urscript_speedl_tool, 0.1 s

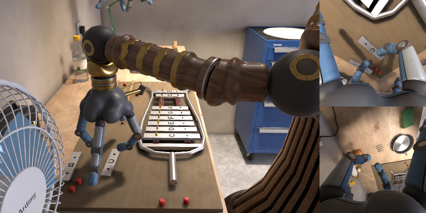R -172 190 1504, 0 100 0, 53 0 -85, 23, tips 0 -21 179, 146 0 158, 0 21 179, -144 0 159. L -131 439 632, 0 100 0, 99 0 -11, 36, tips 0 28 163, 146 0 158, 0 -28 163, -144 0 159. Base. Camera 499, 0 44 90, 100 0 0

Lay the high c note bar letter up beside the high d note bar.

speedl(in_tool([0.000, 0.000, 0.000, 0.00, 0.00, 0.00]), a=5) # right
rq_move(226) # right
set_thumb([0.000, 0.000, 0.000]) # right
set_index([0.000, 0.000, 0.000]) # right
set_middle([0.000, 0.000, 0.000]) # right
set_ring([0.000, 0.000, 0.000]) # right
speedl(in_tool([-0.001, -0.001, 0.038, 0.00, 0.00, 0.00]), a=5) # left
rq_move(208) # left
set_thumb([0.000, 0.000, 0.000]) # left
set_index([0.000, 0.000, 0.000]) # left
set_middle([0.000, 0.000, 0.000]) # left
set_ring([0.000, 0.000, 0.000]) # left
set_base([0.000, 0.000, 0.00])
